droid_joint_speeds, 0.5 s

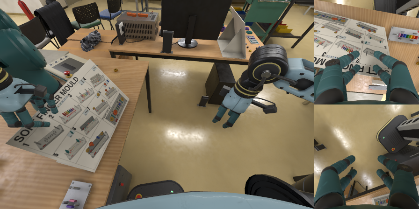R joints 77 85 -66 137 -83 98 97, 328 -283 210, 0 0 -100, -72 69 0, 48, tips 19 -32 131, 19 32 131, -19 32 131, -19 -32 131. L joints 93 80 -71 124 -77 107 -141, 365 309 275, 0 -1 -100, -99 14 0, 30, tips 19 23 131, 19 -23 131, -19 -23 131, -19 23 131. Torso joints 649. Base. Camera 126 -10 591, 60 -8 -79, -13 -99 0

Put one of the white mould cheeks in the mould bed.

[0.00, 0.00, 0.00, 0.00, 0.00, 0.00, 0.00, 0.57, 0.000, 0.000, 0.000, 0.000, 0.000, 0.000, 0.000, 0.000, 0.000, 0.000, 0.000, 0.000, -0.09, 0.46, 0.04, -0.27, -0.14, -0.01, -0.03, 0.73, 0.000, 0.000, 0.000, 0.000, 0.000, 0.000, 0.000, 0.000, 0.000, 0.000, 0.000, 0.000, 0.000, 0.000, 0.000, 0.000]
